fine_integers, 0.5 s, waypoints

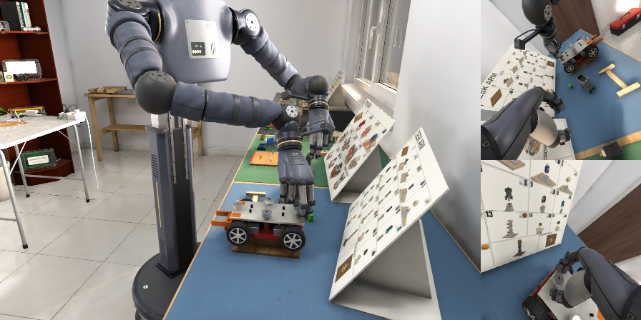R 597 -103 853, 0 0 -100, 81 -59 0, 37, tips 15 21 124, 23 73 125, 6 73 125, -10 40 66, -21 39 59. L 449 169 895, 0 0 -100, -67 74 0, 37, tips 14 -20 125, 23 -73 125, 7 -73 125, -10 -40 66, -21 -39 59. Base. Camera 996 -687 1216, -68 66 -33, 70 72 0
59669,-10283,85344,28010,14174,-47,3712,1548,2091,12427,2337,7266,12497,589,7341,12507,-987,3968,6555,-2133,3940,5948,44926,16892,89515,-11213,29321,-2,3726,1445,-2035,12450,2338,-7259,12533,658,-7263,12512,-961,-4013,6559,-2138,-3889,5949,0,0,0

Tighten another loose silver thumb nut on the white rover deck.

59693,-10302,85380,28082,14040,-21,415,1597,4027,12051,2299,6066,12371,590,6045,12293,-986,4069,6457,-2132,3941,5799,44900,16946,89506,-11213,29320,0,3673,1454,-2025,12452,2433,-7296,12533,660,-7268,12509,-963,-4016,6573,-2118,-3889,5951,-2,-4,0
